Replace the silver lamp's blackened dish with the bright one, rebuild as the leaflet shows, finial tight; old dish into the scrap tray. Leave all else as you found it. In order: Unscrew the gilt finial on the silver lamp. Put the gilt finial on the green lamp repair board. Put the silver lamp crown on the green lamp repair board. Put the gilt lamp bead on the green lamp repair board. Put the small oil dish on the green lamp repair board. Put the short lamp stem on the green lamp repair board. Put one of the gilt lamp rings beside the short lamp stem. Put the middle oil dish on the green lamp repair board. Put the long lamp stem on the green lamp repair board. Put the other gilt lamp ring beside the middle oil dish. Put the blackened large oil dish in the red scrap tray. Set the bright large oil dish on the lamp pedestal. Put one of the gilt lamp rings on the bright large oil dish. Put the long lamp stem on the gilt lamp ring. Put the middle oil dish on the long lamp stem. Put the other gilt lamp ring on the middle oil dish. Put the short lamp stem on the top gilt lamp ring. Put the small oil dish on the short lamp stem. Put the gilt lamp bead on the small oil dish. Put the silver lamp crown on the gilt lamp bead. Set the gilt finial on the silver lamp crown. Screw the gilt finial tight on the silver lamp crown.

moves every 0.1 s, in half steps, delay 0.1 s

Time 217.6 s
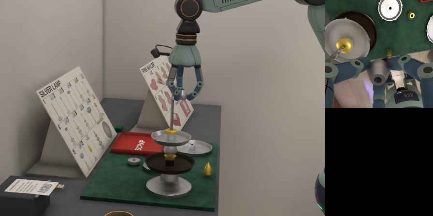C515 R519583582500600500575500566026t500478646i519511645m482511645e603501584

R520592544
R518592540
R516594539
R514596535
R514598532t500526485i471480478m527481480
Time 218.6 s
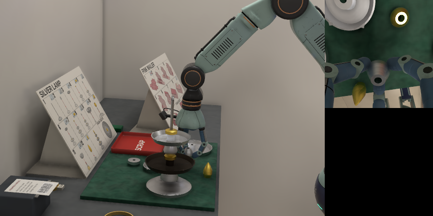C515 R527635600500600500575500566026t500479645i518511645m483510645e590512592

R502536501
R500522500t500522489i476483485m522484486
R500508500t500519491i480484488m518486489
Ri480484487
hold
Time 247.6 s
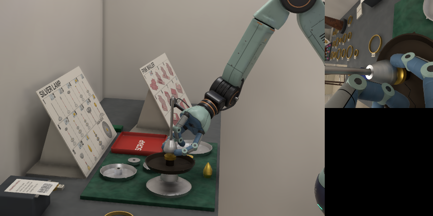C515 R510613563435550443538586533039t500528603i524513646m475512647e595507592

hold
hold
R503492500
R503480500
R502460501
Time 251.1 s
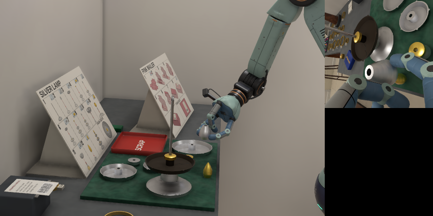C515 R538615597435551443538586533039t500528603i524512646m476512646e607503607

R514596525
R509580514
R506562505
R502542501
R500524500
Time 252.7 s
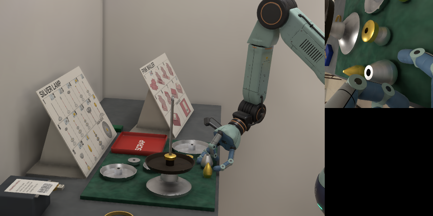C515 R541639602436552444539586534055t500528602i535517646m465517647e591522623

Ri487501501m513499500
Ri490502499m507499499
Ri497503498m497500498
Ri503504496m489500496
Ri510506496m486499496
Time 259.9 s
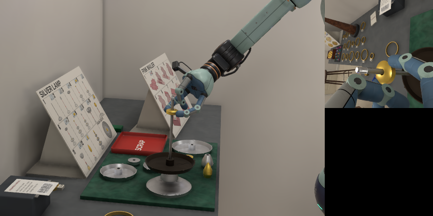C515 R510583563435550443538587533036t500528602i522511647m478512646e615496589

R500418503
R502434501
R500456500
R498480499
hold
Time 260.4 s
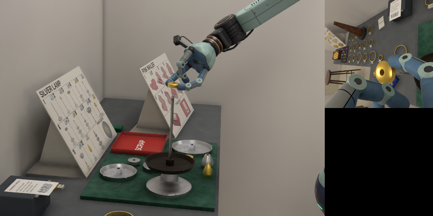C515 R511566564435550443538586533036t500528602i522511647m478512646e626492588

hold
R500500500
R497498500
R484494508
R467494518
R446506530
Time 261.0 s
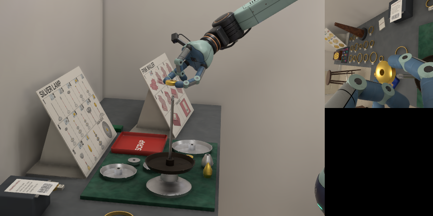C515 R508565565435550443538587533036t500528603i522511647m478512646e625492588

R428522537
R426542537
R428560537499502502500
R438574534
R443582530
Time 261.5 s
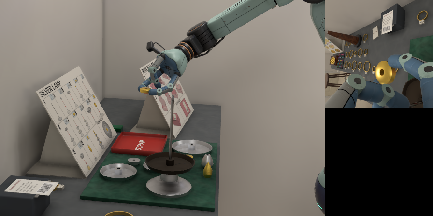C515 R490575574435550443538587532036t500528603i522511647m478512646e607500593

R448588527
R455590524
R460594520
R467594518
R472596514
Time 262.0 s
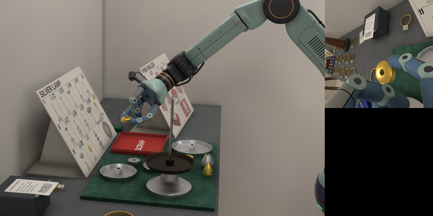C515 R477600581435550443538587532036t500528602i522511647m478512646e587515599

R476598512
R483598510
R488590506
R495572504
R499552502
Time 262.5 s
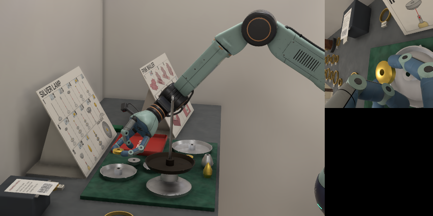C515 R472626583434549443538587532036t500528602i522511647m478512646e574532603

R500528500
hold
hold
hold
R502514501501500498500
R504528505
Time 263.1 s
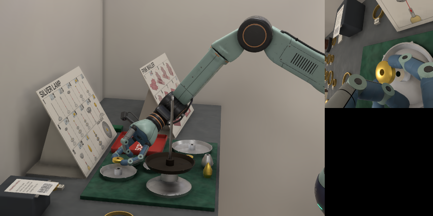C515 R472631584434549443537587532036t500528603i522511647m478512646e571537603

R502528504
R500518503
R500508500
hold
hold
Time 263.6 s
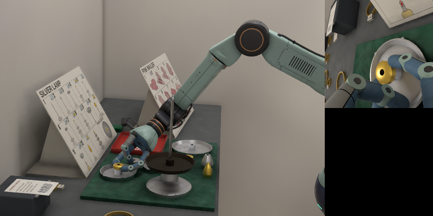C515 R472636584434550444538587533036t500528602i522511647m478512646e569540604

hold
Ri512507500m490506500
Ri511506499m488507499
Ri510506498
Ri505503500m495503500
Ri500501501m501500501
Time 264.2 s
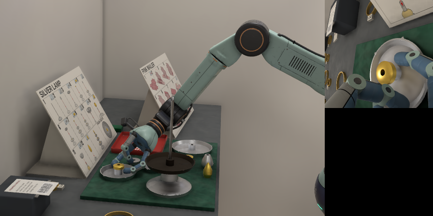C515 R472636584434550444538587533050t500528602i531516646m468517645e569540604

Ri498500501m503499501
hold
Ri498500500m502499500
hold
Ri499500500
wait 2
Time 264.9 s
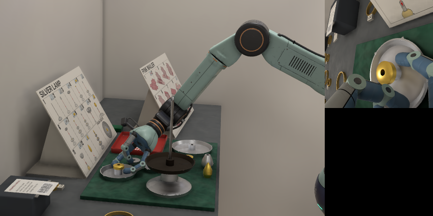C515 R472636584434550444538587533049t500528602i530517646m470517646e569540604

R503482502
R506462505
R515438506501500498500
R526424504
R547420497502500497500
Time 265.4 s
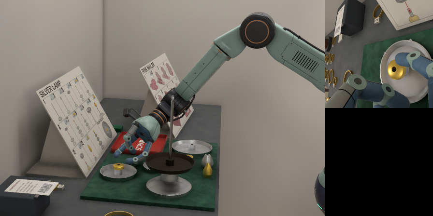C515 R475626585435551444539586533049t500528602i530517646m470517646e573534604

R567428487502498497500
R584446477502498497500
R593468471502498497500
R596486466504500495500
R599500463
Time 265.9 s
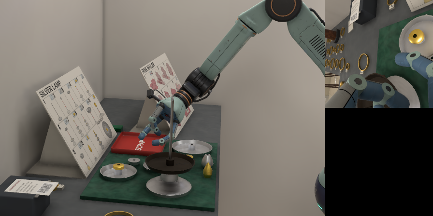C515 R495612580436554445540584535049t500528603i530517646m470517646e589514600

R594512462502498497500
R585518465
R564518473501498496500
R544514480
R523510489
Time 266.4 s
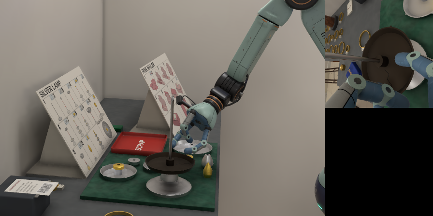C515 R517615572437556446543583537049t500528603i530517646m470517646e599505595

R508504496
hold
hold
Ri495497500m506497500
hold
hold
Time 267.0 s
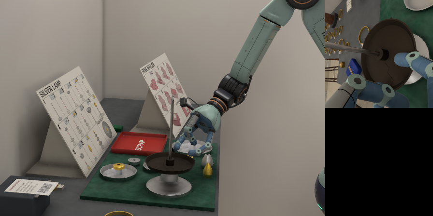C515 R519616571438556446543583537045t500528602i528516646m472516646e600504595

hold
hold
hold
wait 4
R483504485
R468508472500500503500
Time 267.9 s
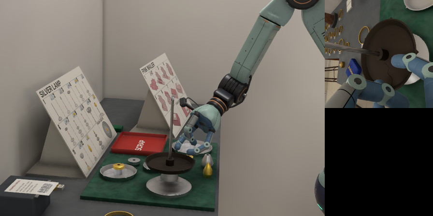C515 R519616571438556446543583537040t500528603i525514646m476514646e600504595

R462518464
R465524467
R475524477
R490520490
R497510498
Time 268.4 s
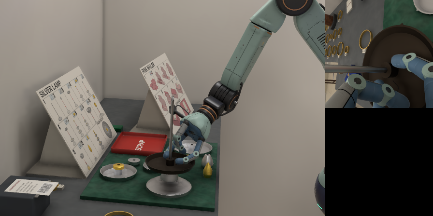C515 R511620563437556446542583537040t500528602i525514646m476514646e592509592

hold
R500500500
hold
Ri492495500m508495501
Ri493496502m507496502
Ri493496501m508496501
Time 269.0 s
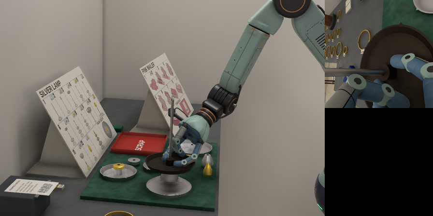C515 R510622563437556446542583537036t500528602i522512647m479512647e591510592

Ri492495499m508496499
Ri490494498m509495498
Ri490495499m512494497
Ri488495497m512494496
Ri487496496
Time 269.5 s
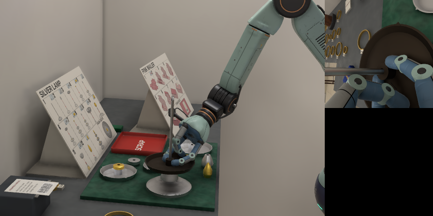C515 R510622563437556446542583537028t500528602i518509650m483508649e591510592

Rm511496496
hold
hold
R500492500
R500482500
R500466500
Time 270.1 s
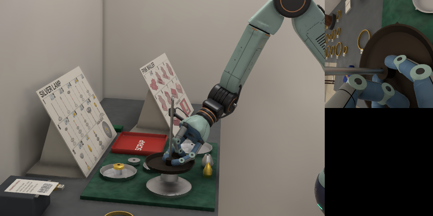C515 R511621563437556446542583537028t500528603i518508650m483508649e592510592

R500448500
R502432501
R502422501
R500420500
R500418500
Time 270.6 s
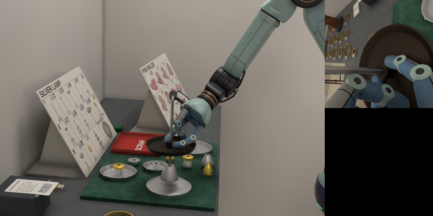C515 R511607563437556446542583537028t500528602i517508650m483507649e602502591

R500418500
R499418502
R500418500
R500420500
R500422500
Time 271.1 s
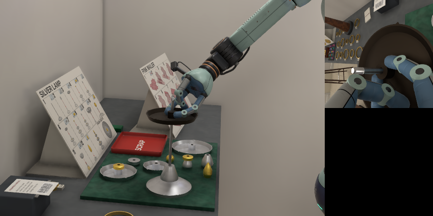C515 R511585563437556446542583537028t500528602i517508650m483507649e617495589

R500428500
R500444500
R500462500
R500482500
R500494500
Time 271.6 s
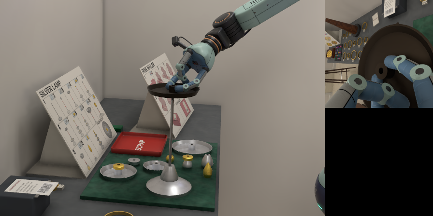C515 R511568563437556446542583537028t500528602i517508650m483507649e626492588

hold
hold
R496492519500502500500
R489488542500504500500
R483492567501508498500
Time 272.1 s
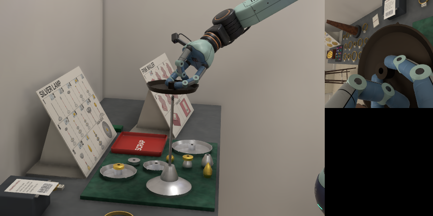C515 R510566566437556446543583537028t500528603i517508650m483507649e626492588

R476498587502512497500
R472510599502516497500
R471524600502518497500
R471534600502522497500
R475540596502524497500
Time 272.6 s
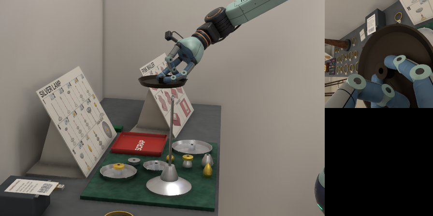C515 R503569591432559456550581532028t500528602i517508650m483507649e620494592

R476546591502524497500
R476554591501524498500
R477560589503526500500
R476564587503526500500
R477568582502526501500
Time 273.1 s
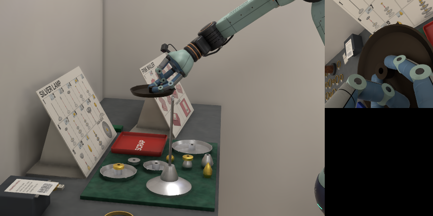C515 R496584617425561473557579521028t500528602i517508650m483507649e610499599

R478574581500526503500
R480578575499524504500
R482580569499524504500
R482586561499522504500
R484592555499520504500
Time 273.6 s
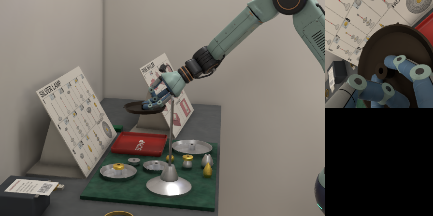C515 R490604638420559490558581507028t500528603i517508650m483507649e598509609

R487596545501516506500
R492592531501514506500
R495574516500510503500
R498552503502506501500
R500528500
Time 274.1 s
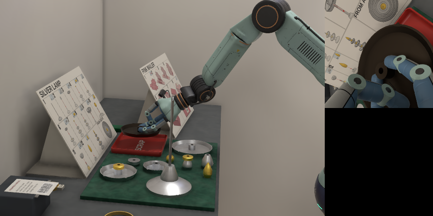C515 R487628648417556500556583500028t500528603i517508650m483507649e585524617

R501510498
hold
hold
R501514498502500501500
R502528497504500501500
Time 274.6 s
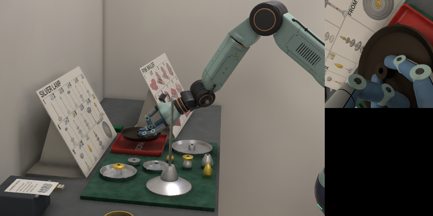C515 R487630647417555501555583500028t500528602i517508650m483507649e584526618

R501532498
R500528500
R501522498
R501514498
R500506500
